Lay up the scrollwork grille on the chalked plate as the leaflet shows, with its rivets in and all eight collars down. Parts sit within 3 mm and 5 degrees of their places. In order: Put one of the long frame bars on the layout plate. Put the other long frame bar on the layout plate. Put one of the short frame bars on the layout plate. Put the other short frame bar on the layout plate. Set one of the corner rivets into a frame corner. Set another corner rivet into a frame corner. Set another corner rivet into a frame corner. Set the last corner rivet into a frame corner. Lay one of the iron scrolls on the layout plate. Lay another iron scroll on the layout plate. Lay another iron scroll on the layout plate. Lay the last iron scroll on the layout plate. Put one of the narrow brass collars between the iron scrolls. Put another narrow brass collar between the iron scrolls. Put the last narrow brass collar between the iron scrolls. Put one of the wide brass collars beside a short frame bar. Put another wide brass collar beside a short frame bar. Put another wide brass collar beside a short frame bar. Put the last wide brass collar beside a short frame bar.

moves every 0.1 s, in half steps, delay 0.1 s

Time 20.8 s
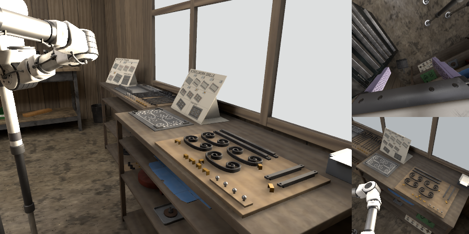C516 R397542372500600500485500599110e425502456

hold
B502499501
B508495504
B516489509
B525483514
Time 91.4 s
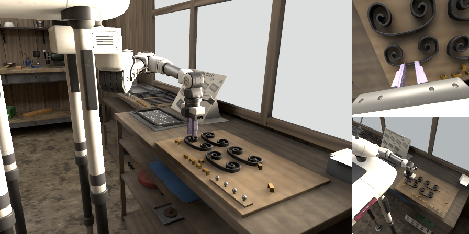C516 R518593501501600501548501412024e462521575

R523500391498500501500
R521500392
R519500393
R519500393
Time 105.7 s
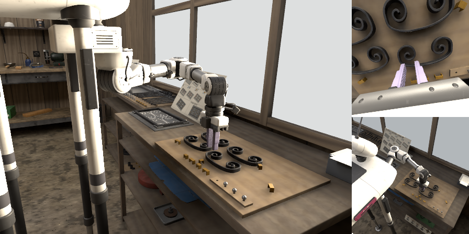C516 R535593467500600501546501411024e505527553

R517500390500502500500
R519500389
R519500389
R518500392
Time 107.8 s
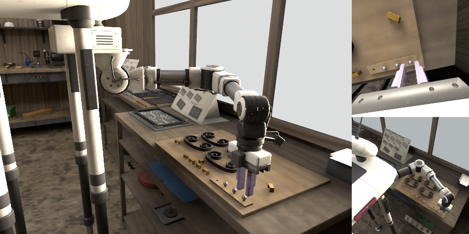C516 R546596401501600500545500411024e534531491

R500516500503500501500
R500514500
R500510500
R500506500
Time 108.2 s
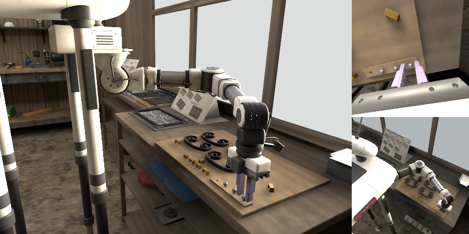C516 R546600401501600501545501411024e534532490

hold
hold
hold
R500500500500500500476
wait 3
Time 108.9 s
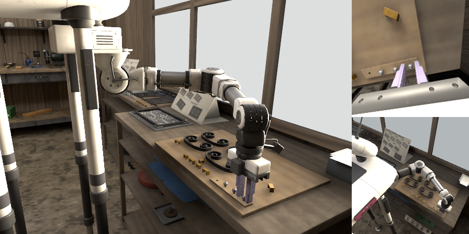C516 R546601401501600501545501411024e534533490

hold
hold
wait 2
R500492500
R500482500
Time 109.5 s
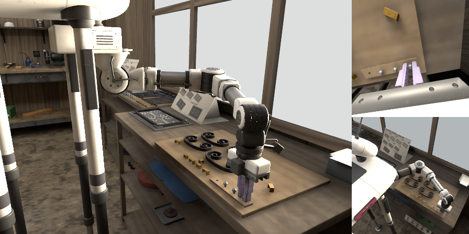C516 R546601401501600501545501411012e534533490

R500468500
R500462500
R500468500
R500480500
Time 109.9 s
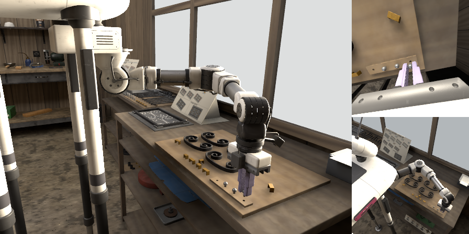C516 R546595401501600501545501411012e534530491

R500492500
R500496500
hold
hold
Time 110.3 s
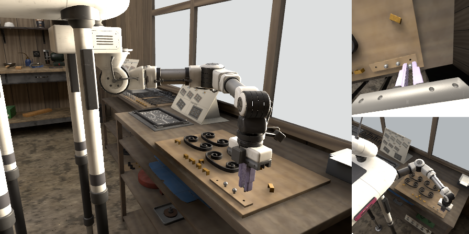C516 R546592401501600501545501411012e534528491

hold
R500490500
R498476501
R498454505500506500500
R496436513500510500500
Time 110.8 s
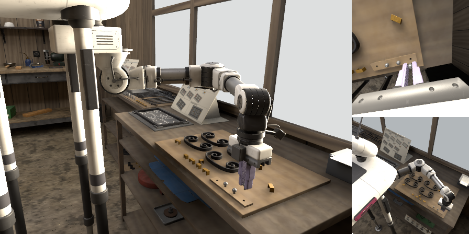C516 R545590401501600501545501411012e533527491

R491424536500516500500
R486424561500522500500
R481446586500526500500e486484586
R475472600501526502500
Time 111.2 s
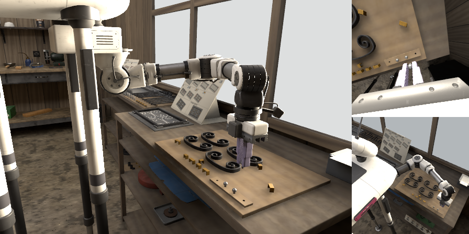C516 R544575408502600501535500406012e532519498

R474490610501524502500
R474496610501524502500
R474500610499526503500
R472502611501526502500
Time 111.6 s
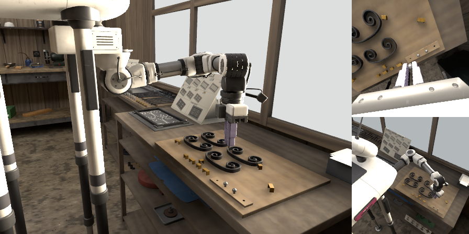C516 R539571430502600501517500401012e526519520

R472502611501526502500e442520606
R469500610500526500500
R469500610500524500500
R466500610501524502500
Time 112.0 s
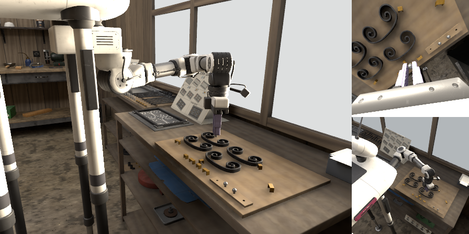C516 R533571454501600500498500400012e514523543

R464500609501526502500
R460500606500526500500e397526584
R460500606500524500500e385506577
R460500606501524502500e374486569
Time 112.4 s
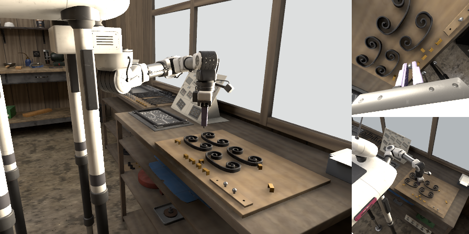C516 R525571477501600500479500402012e494527562

R457500605501526502500e370498558
R454500603500526500500e366516546
R452500603500526500500e354494535
R450500604503526501500e353492524
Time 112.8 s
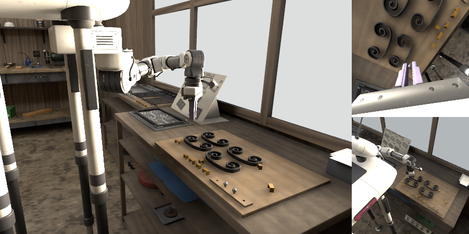C516 R516572499501600500462500408012e466527574

R448500601502526499500e354506510
R447500599500524500500e352496497
R446500600501524502500e359500487
R444498601503526501500e366492475
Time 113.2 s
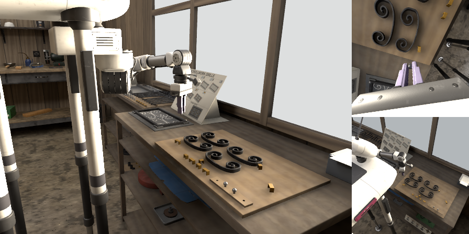C516 R505572521500600500446500416012e434527577

R442502597502526499500e369492464
R440502598500526500500e381500458
R440502598501526502500e399512457
R442508597503526501500e411496454
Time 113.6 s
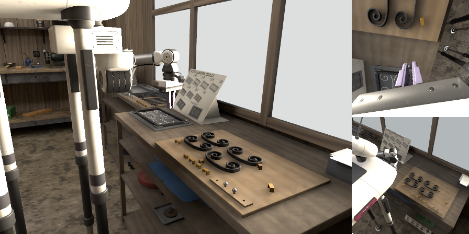C516 R493572541500600500431500427012e407526570

R447528590503526501500e426498457
R453552578503526501500e443520464
R467576558500524500500
R481586537500522500500
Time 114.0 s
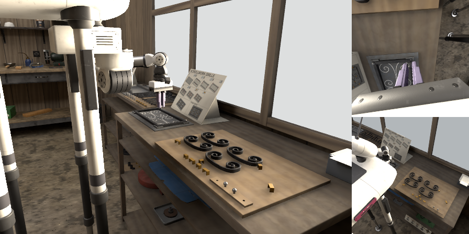C516 R481577560499600500419500441012e391529561

R491580518502516499500
R496564506503510501500
R500542500
R500524500
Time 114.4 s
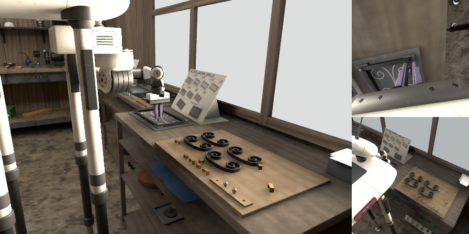C516 R478594565499600501413500451012e388537558

R500512500
hold
R501502502
hold
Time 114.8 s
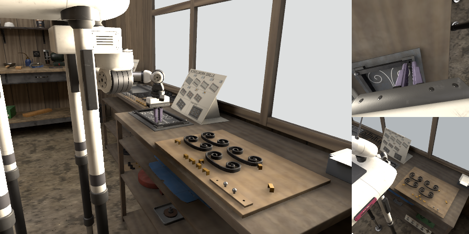C516 R478597566499600501412499452012e388538558

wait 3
R502504499
R503508501499500498500
R503510501
R500508500
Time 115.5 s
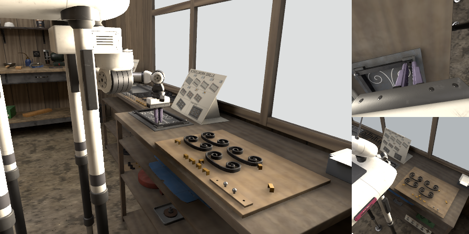C516 R479598566499600501412500452012e388539558

R500508500
R500506500
hold
hold
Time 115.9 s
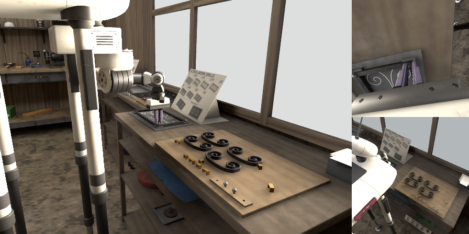C516 R479600566500600500412500452012e388540558

hold
R500504500
R500508500499500503500
R500510500
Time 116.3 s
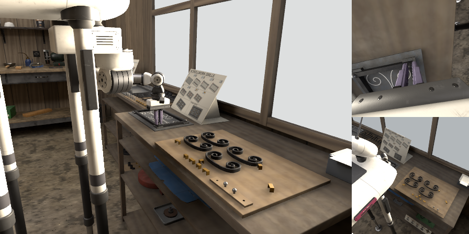C516 R479600566499600500412500452012e388540558

R500508500
R500506500
R500504500
hold
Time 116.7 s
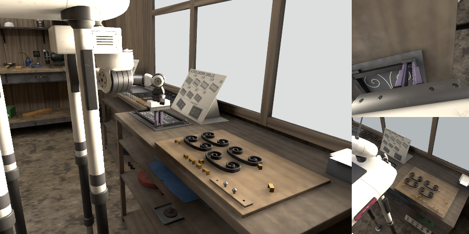C516 R479602566498600500412499452012e389540559

hold
R500502500500500500512
hold
hold
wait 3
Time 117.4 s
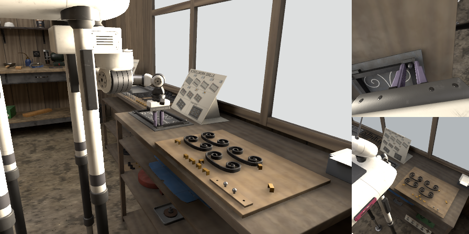C516 R478602566498600500412499452023e389540559

R500500500
R500498500
R500496500
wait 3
R502490499
